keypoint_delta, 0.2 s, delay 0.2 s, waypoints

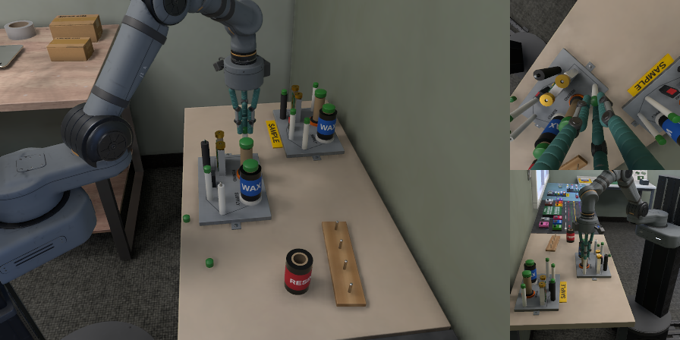R -26 597 940, 0 100 0, -4 0 100, 17. Base. Camera 718, 0 62 78, 100 0 0

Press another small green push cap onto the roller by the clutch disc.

R500509500500500509500500491 B499500500
